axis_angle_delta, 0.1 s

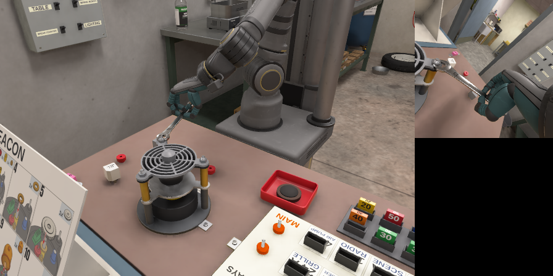R 393 -24 132, 11 -9 -99, 25 -96 11, 0, tips 15 29 89, 15 47 92, 5 28 69. Base. Camera 852 441 470, -65 -55 -52, -64 77 -2

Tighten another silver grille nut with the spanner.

position: -0.3 -0.1 0.0; rotation: 0.70 -0.09 -0.71 0.1; gripper: 0.0; thumb: 0.3 1.9 -1.3; index: 0.5 -1.9 -1.6; middle: 0.0 0.0 0.0
base: 0.0 0.0 0.0
